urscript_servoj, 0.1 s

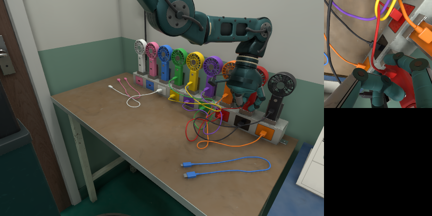R joints 26 32 54 -14 -104 -27, 504 -226 100, 31 -7 -95, 95 3 30, 30, tips 0 30 106, 17 10 151, -17 10 151. Torso joints 830. Base. Camera -111 -419 439, 64 58 -50, 68 -73 1
servoj([0.4578, 0.5552, 0.9503, -0.2434, -1.8173, -0.4755])
rq_move(203)
set_thumb([0.000, 0.030, 0.106])
set_index([0.017, 0.010, 0.151])
set_middle([-0.017, 0.010, 0.151])
set_torso([0.830])
set_base([0.000, 0.000, 0.0000])

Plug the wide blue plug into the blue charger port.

servoj([0.4598, 0.5411, 1.0099, -0.2470, -1.8609, -0.4889])
rq_move(241)
set_thumb([0.000, -0.007, 0.134])
set_index([0.014, 0.008, 0.136])
set_middle([-0.014, 0.008, 0.136])
